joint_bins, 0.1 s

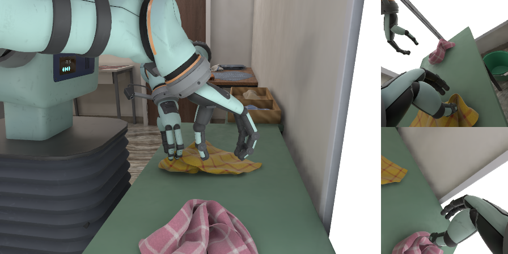R joints 59 86 -52 127 82 -66 63, 472 -255 131, -1 0 -100, 95 32 -1, 41, tips 13 13 104, 18 67 105, 3 68 105. L joints 78 31 -79 123 64 -77 77, 347 -76 54, 0 0 -100, -53 85 0, 28, tips 13 -19 104, 18 -60 105, 3 -60 105. Torso joints 224. Base. Camera 489 -668 297, -15 95 -29, 99 15 -1

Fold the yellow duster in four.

130 125 127 125 134 129 117 105 128 133 128 128 125 128 128 126 128 132 129 130 130 134 126 129 107 128 128 128 128 128 128 128 128 128 128 128 128 128
